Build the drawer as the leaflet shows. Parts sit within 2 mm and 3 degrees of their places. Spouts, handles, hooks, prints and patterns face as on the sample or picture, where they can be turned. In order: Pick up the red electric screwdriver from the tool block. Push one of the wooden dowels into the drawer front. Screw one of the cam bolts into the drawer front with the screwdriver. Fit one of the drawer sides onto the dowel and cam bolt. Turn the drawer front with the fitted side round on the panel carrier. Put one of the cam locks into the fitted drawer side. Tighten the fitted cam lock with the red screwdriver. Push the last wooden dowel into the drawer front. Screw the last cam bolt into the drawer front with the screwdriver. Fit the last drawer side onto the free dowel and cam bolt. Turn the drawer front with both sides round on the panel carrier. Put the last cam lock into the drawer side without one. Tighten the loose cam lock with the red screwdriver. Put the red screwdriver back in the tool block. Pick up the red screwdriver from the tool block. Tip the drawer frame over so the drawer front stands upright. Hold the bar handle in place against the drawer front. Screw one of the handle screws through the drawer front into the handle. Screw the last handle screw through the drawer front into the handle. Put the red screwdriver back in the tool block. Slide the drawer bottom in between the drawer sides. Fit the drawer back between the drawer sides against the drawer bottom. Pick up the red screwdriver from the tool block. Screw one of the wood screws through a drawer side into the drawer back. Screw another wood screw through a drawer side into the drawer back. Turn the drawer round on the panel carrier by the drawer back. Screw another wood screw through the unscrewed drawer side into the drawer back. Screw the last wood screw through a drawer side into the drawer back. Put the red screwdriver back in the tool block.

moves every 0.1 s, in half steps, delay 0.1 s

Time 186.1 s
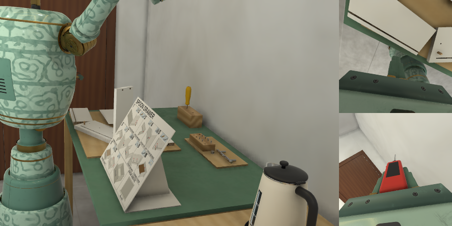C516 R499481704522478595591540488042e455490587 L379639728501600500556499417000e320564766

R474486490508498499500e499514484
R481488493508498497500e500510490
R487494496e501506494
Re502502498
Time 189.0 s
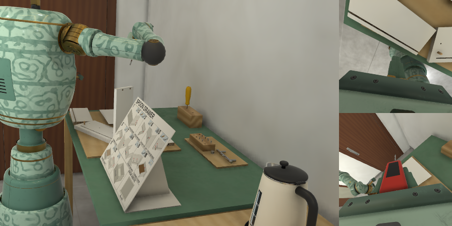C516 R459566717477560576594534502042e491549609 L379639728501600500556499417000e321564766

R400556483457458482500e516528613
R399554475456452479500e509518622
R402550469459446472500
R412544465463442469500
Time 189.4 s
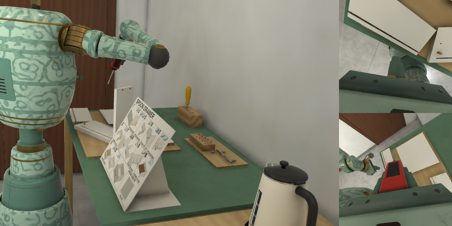C516 R437578713468584543594523525042e493554635 L379639728501600500556499417000e321564766

R424538465469438468500
R436534467475436468500e469498614
R449528472481434469500e464502603
R458520480487434472500e461502589
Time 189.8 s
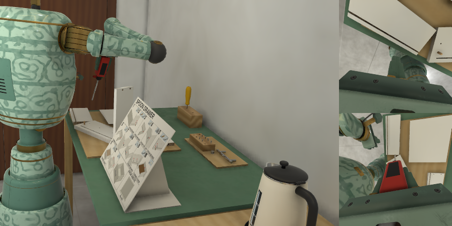C516 R424586707477596514581511557042e489553654 L379639728501600500556499417000e320564766

R468512489492436475500e461502577
R475508496495438479500e462504565
R480502503497446482500e466506554
R485498506502456486500e470506541
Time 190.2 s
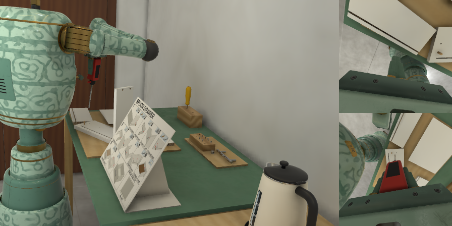C516 R416590704494600499547503588042e481553671 L379639728501600500556499417000e320564766

R487496508502466490500e476506530
R491496507501474494500
R495496505499484496500
hold
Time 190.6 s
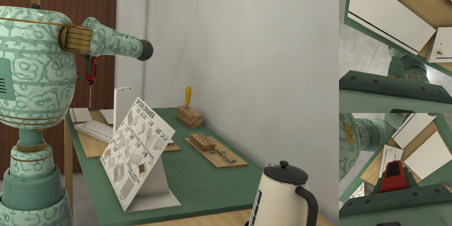C516 R414590706503600500521500598042e476555678 L379639728501600500556499417000e320564766

hold
hold
hold
E503501
E519505
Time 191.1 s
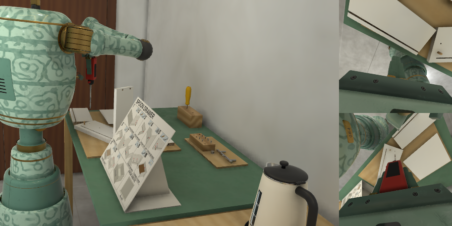C516 R414590706504600499518500598042e475554679 L379639728501600500556499417000e320564766

E548511
E582519
E613526
E632531
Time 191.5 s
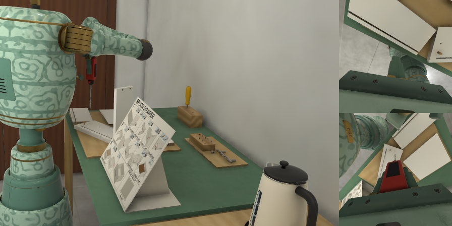C516 R414590706504600499518500598042e475554679 L379639728501600500556499417000e320564766

R498498500 E637532
E628530
E605525
E571517
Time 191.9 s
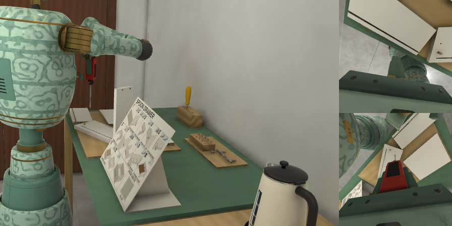C516 R413590706504600499518500598042e475554679 L379639728501600500556499417000e320564766

hold
hold
hold
hold
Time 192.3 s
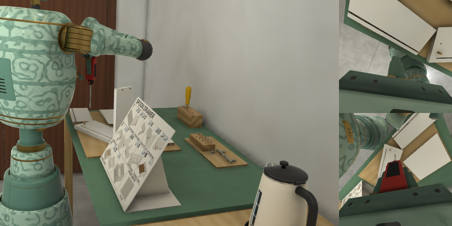C516 R413590706504600499518500598042e475554679 L379639728501600500556499417000e320564766

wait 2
R499500499 L497500500
R499516499 L486504505499500499500
R499534499e502522493 L477510511497498497500
R500548500e500536489 L474512513496498496500
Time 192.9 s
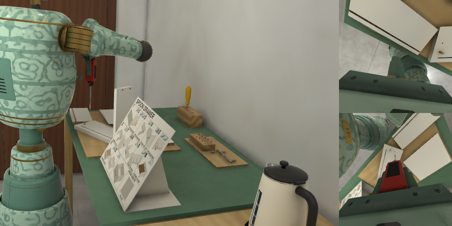C516 R413593706504600499518500598042e475556679 L377640728502600499556498417000e319564766

R501552499e498546486 L477510511
R500546497e498544486 L486506505
R500532497
R499516499
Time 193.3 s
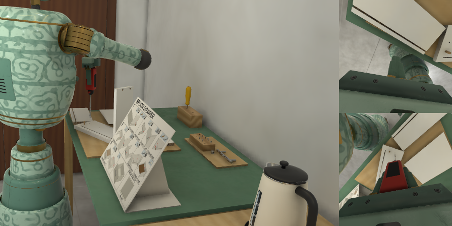C516 R414603706504600499518500598042e475565676 L373642731504600498556496417000e312566766

hold
R500498500
hold
hold
hold
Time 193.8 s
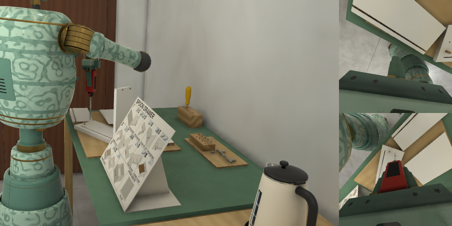C516 R414605706504600499518500598042e474567675 L373642730504600498556496417000e312566766

R497510500
R496524498
R496524498
R497514500
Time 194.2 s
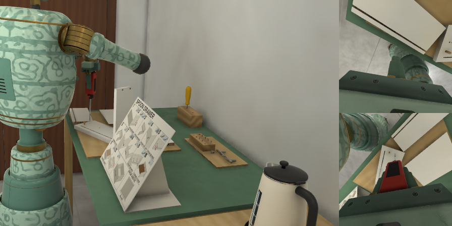C516 R413609706504600499518500598042e473571674 L373642730504600498556496417000e312566766

R499506499
R499500499
hold
hold
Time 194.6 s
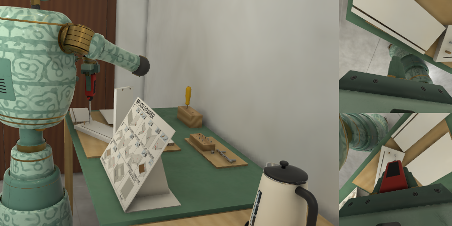C516 R413610706504600499518500598042e473572674 L373642730504600498556496417000e312566766

hold
R499498499
R499500499
R499502499
R499504499
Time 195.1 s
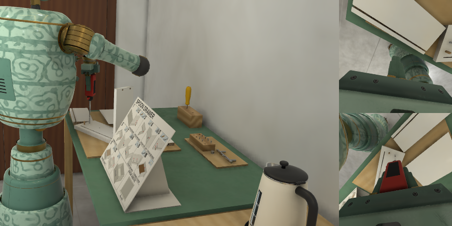C516 R413610706504600499518500598042e473572674 L373642730504600498556496417000e312566766

R501506499
R501508499500498500500
hold
R499510499 L500498500
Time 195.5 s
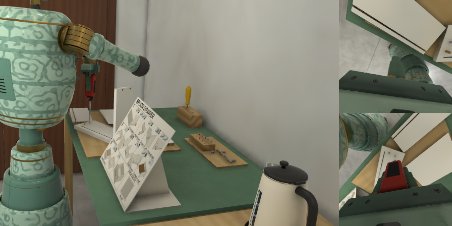C516 R413610706504600500517500599042e473572674 L373642730504600498556496417000e312566766

R500510500
R501510499
R501510499500502500500
hold
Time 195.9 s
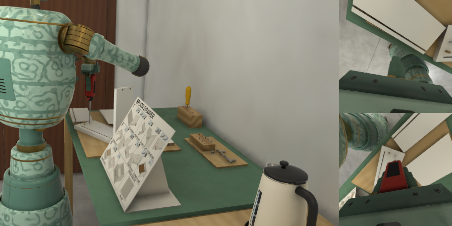C516 R413610706504600500517500599042e473572674 L373642730504600498556496417000e312565766

hold
hold
R501514499
R501518499
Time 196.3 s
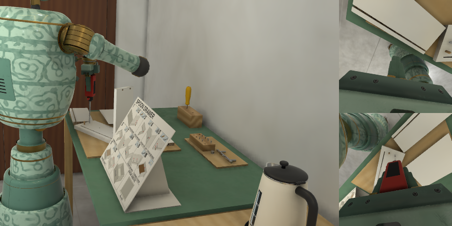C516 R413611706504600500517500599042e473573674 L373642730504600498556496417000e312565766

R501522499
hold
R501524499
hold
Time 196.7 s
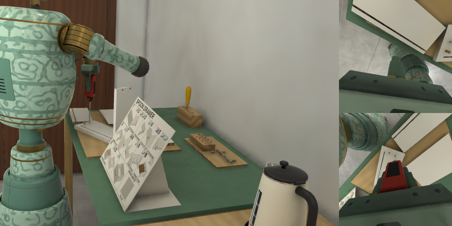C516 R413611706504600500517499599042e473573674 L373642730504600498556496417000e312565766

R501524499
hold
R501524499
hold
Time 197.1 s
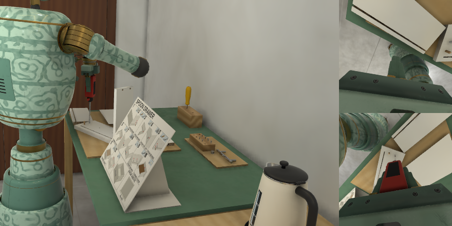C516 R413611706504600500516499599042e473573673 L373642730504600498556496417000e312566766

R501524499
hold
hold
R501524499
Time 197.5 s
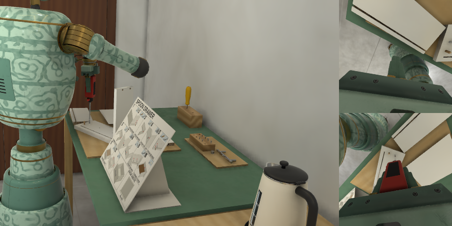C516 R413612706504600500516499599042e473574673 L373642730504600498556496417000e312565766

hold
hold
R503522500
hold
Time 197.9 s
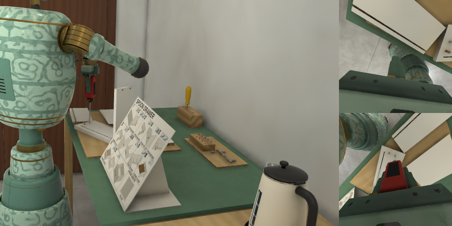C516 R413612706504600500515499599042e473574673 L373641730504600498556496417000e312565766

hold
hold
R501504499 L487490507497494497500
R501484499 L473480515494486497500
R500456500 L458470520493480498500
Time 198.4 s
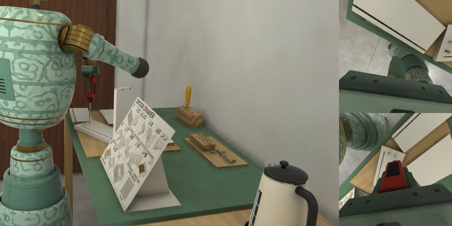C516 R413612706504600500516499599042e473574673 L372641731505600497558495418000e310565766

R503434506503502497500 L448464518490476498500
R512424524509504495500 L447462520490476498500
R525420545513506493500 L453466520490478498500
R534418556514508492500 L463474516492484500500
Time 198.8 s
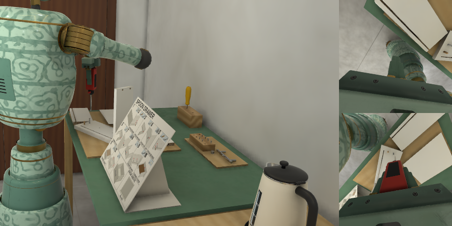C516 R414600708506600502519497598042e475562677 L362633735507599492570489429000e294559766

R536420556516508491500e504442510 L473482512494488500500
R534430551516508491500e501454507 L486490505497494500500
R527442543514506492500e501460504
R520454533511504495500
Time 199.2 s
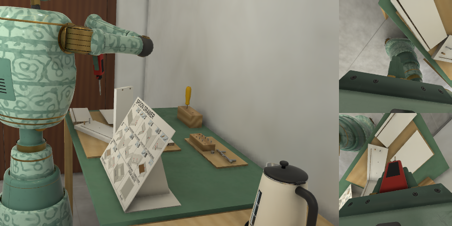C516 R422583721513598514525483595042e476547680 L356629738509599488576485437000e284555764

R513466523509502497500
R508482512504502499500
hold
hold
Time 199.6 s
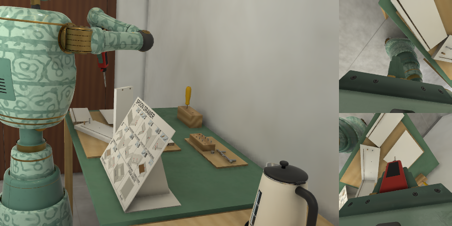C516 R425577726515597518526478594042e476544680 L356629738509599488576485437000e285556764

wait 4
R500500497
hold
hold
L499498499
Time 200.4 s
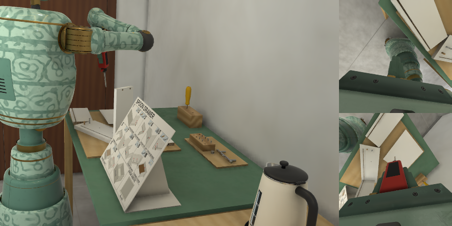C516 R425577725515597518526478594042e476545679 L356629738509599488576486437000e285556764

hold
B500497494
B500491483
B500485470
B499479458
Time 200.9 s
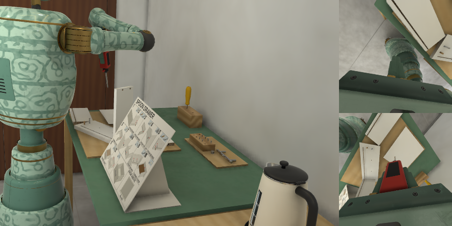C516 R429577722516597518529478593042e478545676 L360629737509599488574485434000e288555764

B499473447
B499468438
B498465432
B498463427
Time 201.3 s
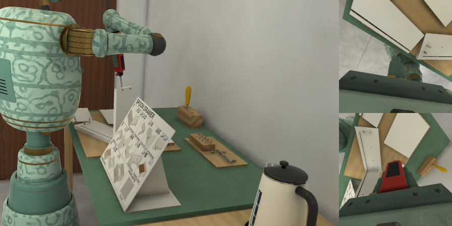C516 R450577702519597515544478587042e490545651 L385629728506599486562485423000e316555767

B498462423
B498461422
B497461424
B497463427
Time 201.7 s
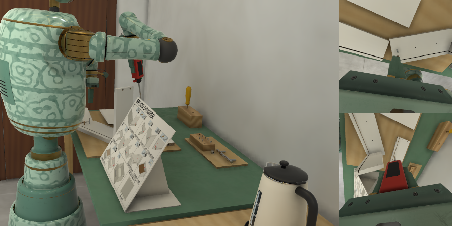C516 R473577670521597510563478575042e500545612 L416629710503599485543485411000e356555764

B498466433
B499469439
B499474449
B499480460
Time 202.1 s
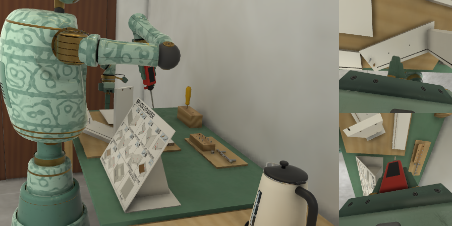C516 R487578635523597506577478560042e501545568 L439629687500599485523486404000e397555750

B500486471
B500492484
hold
hold
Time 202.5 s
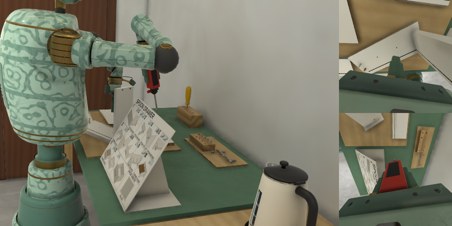C516 R490578626523597504580478555042e499545558 L445629680499599485518486403000e407555746

R498496502
hold
hold
hold
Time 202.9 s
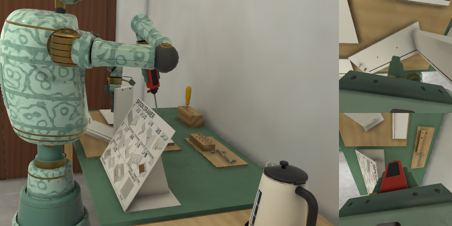C516 R489577626523597504580478556042e499545558 L444629680499599485518486403000e406555746

hold
L503500506498494502500
L511502511496486503500
L516504518493478507500
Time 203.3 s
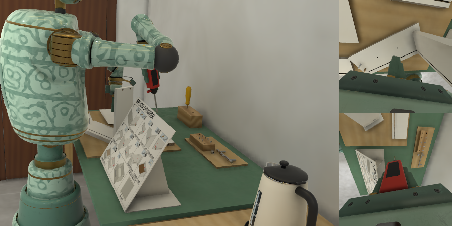C516 R489577626523597504580478556042e499545558 L446629681498599484522484404000e405555746

L519506522491472509500
L521508525489468509500
L525510523487466509500
L528508521487466510500
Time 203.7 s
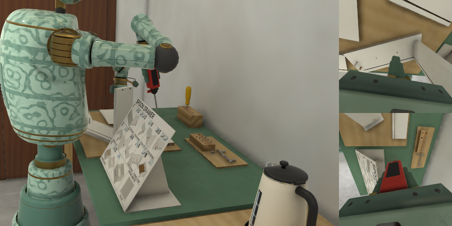C516 R489577626523597504580478556042e499545558 L450631686496597476542480411000e403555747

L528508517489466511500
L531510514489464511500
L531510512489464511500
L531510510489466511500
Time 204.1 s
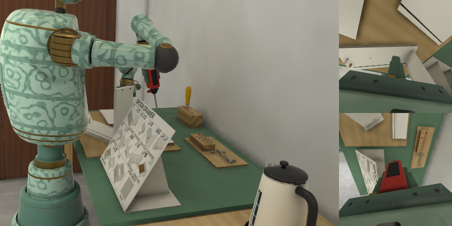C516 R490577626523597504580478556042e499545558 L457633690496594465568477430000e403557747

L533510508489466511540
L534510506489464511540
L534510504489464509540
L536510502489466509540
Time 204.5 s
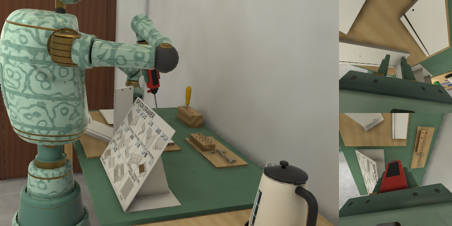C516 R490577626523597504580478556042e499545558 L465636691499590456585478452040e405559745

L536512502489466511540
L538512503489466511540
L540510503487464509500e517508492
L538510503489464509500
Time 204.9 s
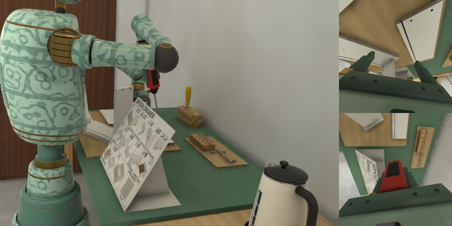C516 R490577626523597504580478556042e499545558 L473639692504585448596482478109e409562743

L538512503489466511500
L540512505489466511500
L540512505489464511500
L539510507489464509500
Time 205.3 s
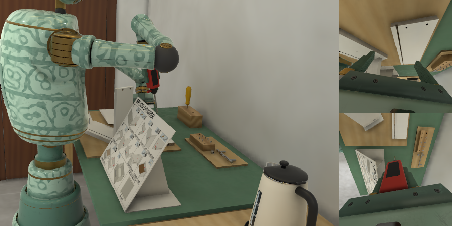C516 R490577626523597504580478556042e499545558 L482641693512581443599489505109e413565741

L537512507489466509500
L535510508489470509500
L529508508491474507500
L521506507493480505500
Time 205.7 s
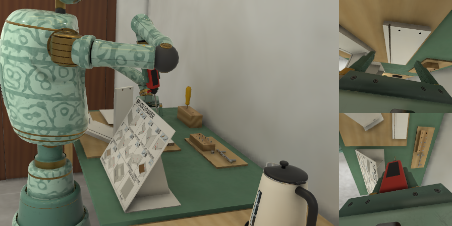C516 R489577626523597504580478556042e499545558 L489643695519578440597497526109e415568739

L516504504496486503500
hold
L502500500
hold
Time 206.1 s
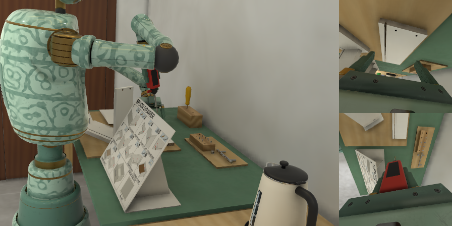C516 R490577626523597504580478556042e499545558 L492644695522576439594500534109e416569738

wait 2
L501514488
L507530477
L510538469e525518477
L512536469
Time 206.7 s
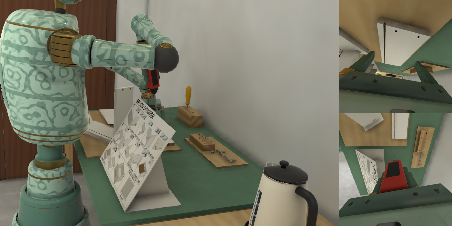C516 R489577626523597504580478556042e499545558 L492648693522576439594500534109e418571736

L510532471
L507528477
L503516488
L500504496
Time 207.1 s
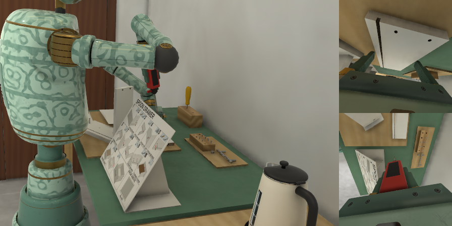C516 R490577626523597504580478556042e499545558 L495655687522576439594500534109e422575731

hold
hold
hold
L500498500500498500460
L498498500500498500460
